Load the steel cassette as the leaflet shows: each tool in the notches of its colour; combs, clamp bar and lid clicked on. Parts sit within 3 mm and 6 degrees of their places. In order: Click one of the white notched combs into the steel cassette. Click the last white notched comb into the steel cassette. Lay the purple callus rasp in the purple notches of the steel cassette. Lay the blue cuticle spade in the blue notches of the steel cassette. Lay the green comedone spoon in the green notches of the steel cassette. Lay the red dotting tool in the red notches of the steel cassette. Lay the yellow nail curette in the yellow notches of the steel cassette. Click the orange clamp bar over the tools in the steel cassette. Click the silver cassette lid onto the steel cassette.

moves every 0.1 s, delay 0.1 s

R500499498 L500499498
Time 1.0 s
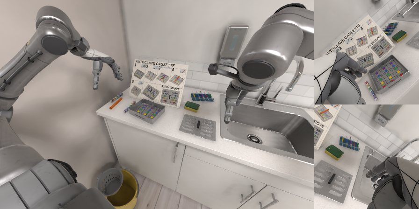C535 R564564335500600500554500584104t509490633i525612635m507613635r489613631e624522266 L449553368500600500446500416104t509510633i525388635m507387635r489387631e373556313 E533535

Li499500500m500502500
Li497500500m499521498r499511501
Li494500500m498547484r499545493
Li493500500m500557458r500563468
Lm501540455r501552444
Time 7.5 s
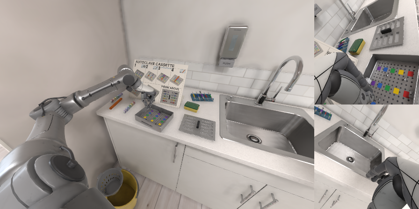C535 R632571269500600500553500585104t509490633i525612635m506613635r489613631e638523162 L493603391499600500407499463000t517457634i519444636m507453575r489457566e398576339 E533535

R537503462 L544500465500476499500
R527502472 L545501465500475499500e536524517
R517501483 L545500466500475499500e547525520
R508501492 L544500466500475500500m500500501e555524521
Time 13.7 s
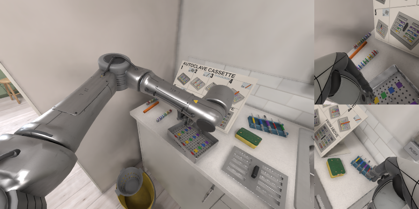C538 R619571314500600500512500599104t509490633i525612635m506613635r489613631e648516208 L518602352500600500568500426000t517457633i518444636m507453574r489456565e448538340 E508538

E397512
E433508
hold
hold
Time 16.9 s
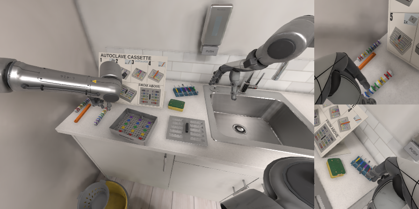C541 R570570356500600500468500595104t509490633i525612635m506613635r489613631e642515273 L429601364500600499595500470010t515469634i516431636m507453580r489457571e392525296 E482541

L442499528501497500500
L442499528501497500500
L441500528501496501500e490517497
L443500527501496501500e495517501
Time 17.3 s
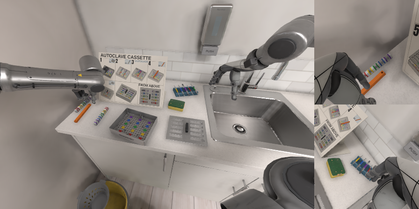C541 R570570356500600500468500595104t509490633i525612635m506613635r489613631e642515273 L404601376500600499597499475010t516468634i517430636m507453580r489457571e386529293 E482541

L447502526e499515503
L457508521502498500500
L469515514502498501500
L483516508
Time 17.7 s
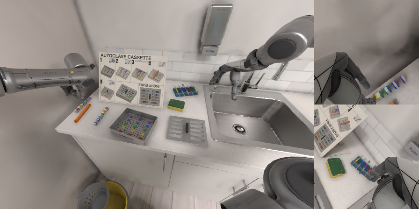C541 R570570356500600500468500595104t509490633i525612635m506613635r489613631e642515273 L386604385501600499598499478010t516468634i517430636m507453580r489457571e386535294 E482541

L493514503
L498508500501500500500
hold
hold
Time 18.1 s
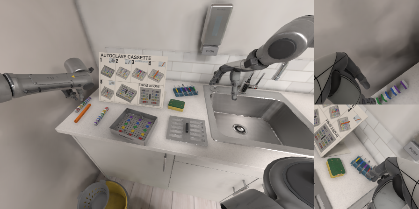C541 R570570356500600500468500595104t509490633i525612635m506613635r489613631e642515273 L384608386500600500598500478010t516468634i517430636m507453580r489457571e386538295 E482541

Lt500499500
L500501498
L501507497
L502513496500499500500
L503517496
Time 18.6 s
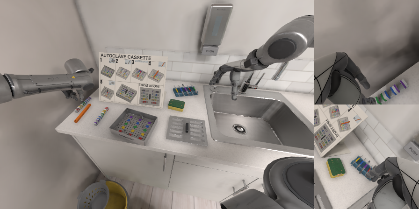C541 R570570356500600500468500595104t509490633i525612635m506613635r489613631e642515273 L384610386500600500598500479009t516467634i517430636m507453580r489457571e386539295 E482541

L503517497
L502514498
L500509498
hold
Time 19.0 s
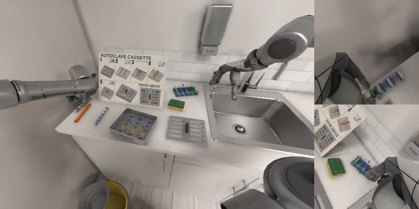C541 R570570356500600500468500595104t509490633i525612635m506613635r489613631e642515273 L386617385500600500598500479009t516467634i517430636m507453580r489457571e386543295 E482541

hold
hold
Lt500497500i500502500
Lt501496500i500504500
Lt501496500
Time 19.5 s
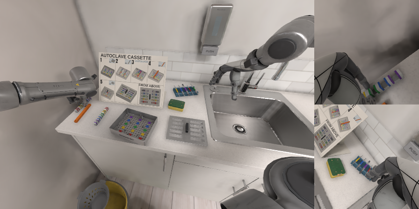C541 R570570356500600500468500595104t509490633i525612635m506613635r489613631e642515273 L385617385500600500598500479007t516465634i517431636m507453580r489457571e386543295 E482541

Lt500496500i500504500
Lt501496500i501504500
Lt501496500i501504500
Lt501496499i501504499
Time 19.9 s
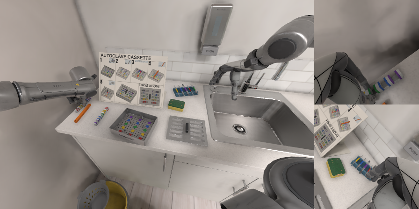C541 R570570356500600500468500595104t509490633i525612635m506613635r489613631e642515273 L385617385500600500598500479001t517461635i517435636m507453580r489457571e386543295 E482541

Lt503485495i502516494m500500497r500499498
Lt505475489i504526488r500500497
Lt506471487i505529486m500500496r500500497
L500495499t506471487i505530486m500500497r500500497
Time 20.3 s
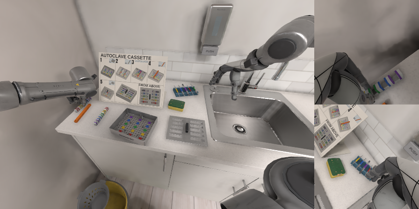C541 R570570356500600500468500595104t509490633i525612635m506613635r489613631e642515273 L385617385500600500598500479000t517459634i519437635m507453578r489456569e386543295 E482541

L500486499t506472487m500500497r500500497e503491501
L500474498t503471487m500500497r500499497e502485500
L501462497t503471486i505530485m500500497r500499497e501479498
L508463494t503471487m500500497r500499497
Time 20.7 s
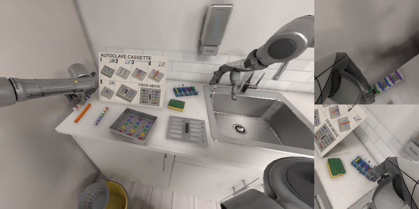C541 R570570356500600500468500595104t509490633i525612635m506613635r489613631e642515273 L386610385500600500598500479000t517459634i518437636m507453574r489456565e386537294 E482541

L517473490500501500500t503471487m500500497r500499497
L531487483500502500500t503472487m500500497
L545495476500503500500t504472487i505530485m500500497r500499498
L555498471499504500500t504472487m500499498r500499499e506490502
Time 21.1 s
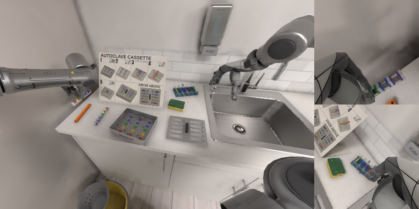C541 R570570356500600500468500595104t509490633i525612635m506613635r489613631e642515273 L395601380500600501597501477000t517459634i518437636m507453570r489455561e385531292 E482541

L559500468499504500500t503471486m500499498r500499499
L561500467499503500500t504471487
L561500467499503499500t504472487
L561500468499504499500t504472487e521494513
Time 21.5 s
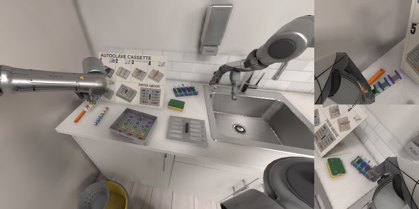C541 R570570356500600500468500595104t509490633i525612635m506613635r489613631e642515273 L420601368499600501596501472000t517459634i517437635m507451568r489453560e389528295 E482541

L561500468499504499500t504471487
L561500468498504499500t504471487
L560501468498504500500t504471487e532497517
L554502471499503500500t503472487e538485515
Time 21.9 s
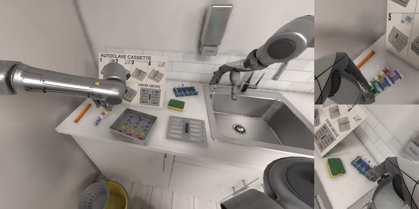C541 R570570356500600500468500595104t509490633i525612635m506613635r489613631e642515273 L445601356500600501594501467000t517459634i517437635m507451568r489453560e400526301 E482541

L545506476499503499500t503472487e536487513
L531509483499502499500t503472487
L516512490t503471487
L505510495t503471487
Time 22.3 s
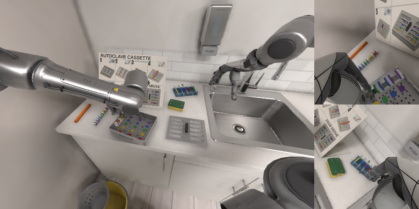C541 R570570356500600500468500595104t509490633i525612635m506613635r489613631e642515273 L461604348499600500593501463000t517459634i517437635m507451567r489453560e410523305 E482541

L500505498t503472487
Lt503472487
Lt503472487
Lt503471487
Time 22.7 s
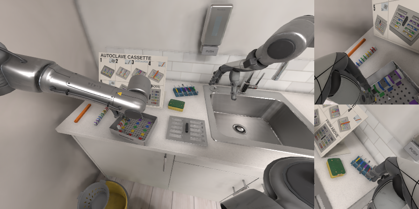C541 R570570356500600500468500595104t509490633i525612635m506613635r489613631e642515273 L462606347500600500593500463000t517459634i517437635m507451567r489453560e410524305 E482541

Lt503471487
Lt503472487
Lt503472487
L500499500t503472487
Lt503472487
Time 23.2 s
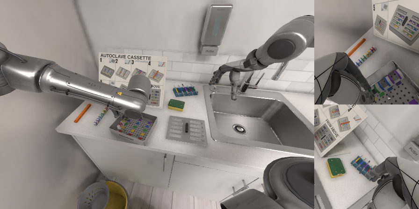C541 R570570356500600500468500595104t509490633i525612635m506613635r489613631e642515273 L462606347500600500593500463000t517459634i517437635m507451567r489453560e410524305 E482541

Lt503472487
Lt503472487
L499500498t503472487
L500506496502500501500t503472487
L502513495503500502500t503472487
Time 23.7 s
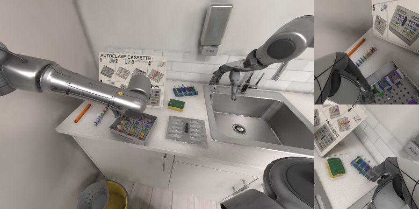C541 R570570356500600500468500595104t509490633i525612635m506613635r489613631e642515273 L463607347499600501593501463000t517459634i517437635m507451567r489453560e411525306 E482541

L503517495502500503500t503472487
L502516496502500502500t503472487
L501513497t503472487
L500509498t503472487
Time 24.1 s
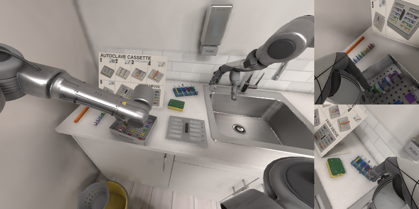C541 R570570356500600500468500595104t509490633i525612635m506613635r489613631e642515273 L464614346497600503593504463000t517459634i517437635m507451567r489453560e413529308 E482541

L499506498t503472487
L499506498t503472487
L499507499t503472487
L499508499t503472487
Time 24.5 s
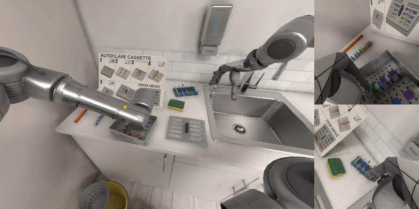C541 R570570356500600500468500595104t509490633i525612635m506613635r489613631e642515273 L464617346497600504593505463000t517459634i517438635m507451567r489453560e413531308 E482541

L499510498t503472487
L499512499500500500500t503472487
L499514499t503472487
L499514498t503472487
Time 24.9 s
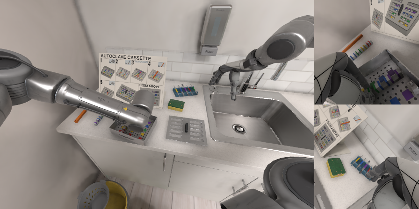C541 R570570357500600500468500595104t509490633i525612635m506613635r489613631e642515274 L463618347496600505593505463000t517459633i517438635m507451567r489453560e413533310 E482541

L499513498t503471487
L499510499t503472488
L499503499t503472488
L499496499t503472488
L499495498t503472487e504495500
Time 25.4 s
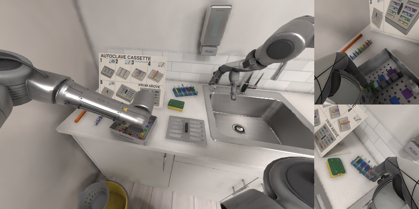C541 R570570357500600500468500595104t509490633i525612635m506613635r489613631e642515274 L463618347497600504593505463000t517459634i517438635m507451567r489453560e413532309 E482541

Lt504471487i506529486
Lt504470486
Lt504470486
Lt504470486
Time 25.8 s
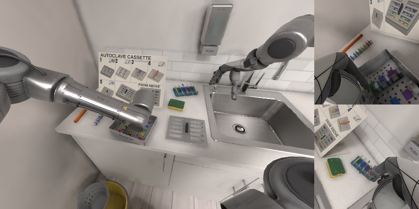C541 R570570356500600500468500595104t509490633i525612635m506613635r489613631e642515273 L464617346496600504593505463000t517459634i517438635m507452567r489453560e414531308 E482541

Lt503474489i505525489
Lt501489496i502511496
L499497499t500501500i500499500
hold
hold
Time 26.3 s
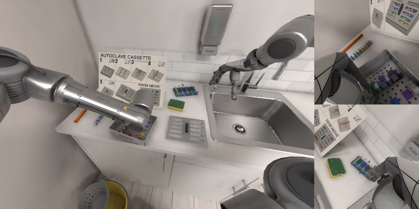C541 R570570356500600500468500595104t509490633i525612635m506613635r489613631e642515273 L464617346496600504593505463002t517462634i517436636m507451567r489453560e413531308 E482541

Lt500500499i500500499
L500498499t500501500i500498500
L500492499t499503500i499497500
L500484498i499497500
L499471499t500503500i500499500m500501503r500501503
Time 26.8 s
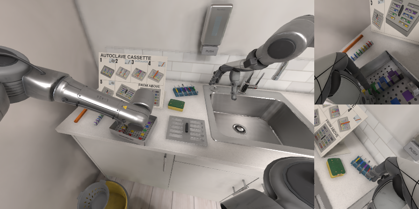C541 R570570356500600500468500595104t509490633i525612635m506613635r489613631e642515273 L464615346497600504593505463005t516464634i517433635m507452567r489453560e413529308 E482541

L496461500m500501505r500501506e501470492
L487466505500498500500m500501509r500501506e500464489
L475480511499496500500r500501506e491476489
L459491520498494499500r500501505e479493489
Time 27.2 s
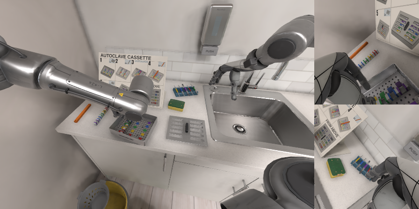C541 R570570356500600500468500595104t509490633i525612635m506613635r489613631e642515273 L460602348496600504594505465007t516466634i517432635m507453575r489455566e411517304 E482541

L446497527498492498500m500500502r500502504
L439500530499491498500m500500502r500501502
L439500529500491499500m499500502
L448505525500493499500m499500502
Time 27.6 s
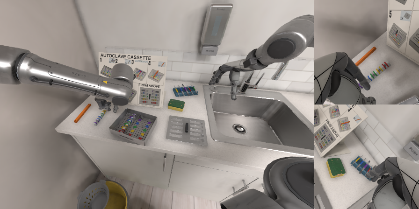C541 R570570356500600500468500595104t509490633i525612635m506613635r489613631e642515273 L438601359499600501597501476007t516466634i517433635m507453578r489457571e399519298 E482541

L460512519500494499500
L475516511m500500501e495514502
L488515505501498500500e500509503
L496509501
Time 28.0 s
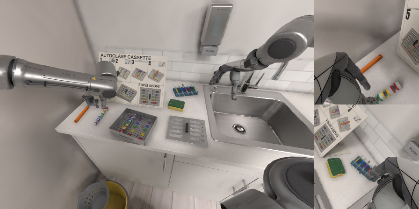C541 R570570356500600500468500595104t509490633i525612635m506613635r489613631e642515273 L424606366500600499599500483006t516466634i517433635m506453580r489457571e395523298 E482541

L499503499
hold
hold
L500500500496500501500
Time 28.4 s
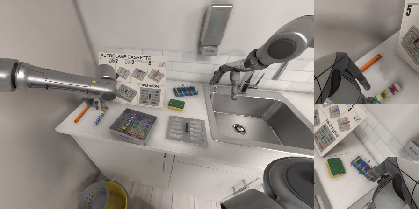C541 R570570356500600500468500595104t509490633i525612635m506613635r489613631e642515273 L423607366500600500599500483006t516466634i517433635m507453580r489457571e395524298 E482541

L500500501491500502500
L501500503483500503500
L500501504476500505500
L501502504473500505500e546517525
